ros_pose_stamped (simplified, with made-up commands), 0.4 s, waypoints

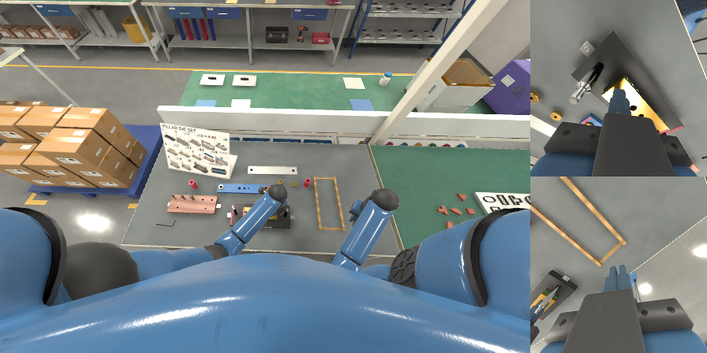R 316 -381 178, 1 0 -100, -57 -82 -1, 5. L 379 -47 81, 0 0 -100, -60 80 0, 0. Base. Head 0 60. Camera 95 1 928, 50 0 -87, 0 -100 0
right_pose: {position: {x: 0.3159, y: -0.3813, z: 0.1781}, orientation: {x: -0.954, y: 0.301, z: -0.005, w: 0.001}}
right_gripper: {position: 0.0048}
left_pose: {position: {x: 0.3785, y: -0.0473, z: 0.0806}, orientation: {x: 0.316, y: -0.949, z: -0.001, w: 0.001}}
left_gripper: {position: 0.0000}
base: {forward: 0.0000, left: 0.0000, turn_left: 0.000}
head: {pan: 0.002, tilt: 1.048}

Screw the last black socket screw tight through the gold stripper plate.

right_pose: {position: {x: 0.3173, y: -0.3818, z: 0.1783}, orientation: {x: -0.954, y: 0.301, z: -0.004, w: 0.001}}
right_gripper: {position: 0.0074}
left_pose: {position: {x: 0.3785, y: -0.0473, z: 0.0746}, orientation: {x: -0.131, y: -0.991, z: 0.000, w: 0.000}}
left_gripper: {position: 0.0003}
base: {forward: 0.0002, left: -0.0002, turn_left: 0.001}
head: {pan: 0.011, tilt: 1.047}
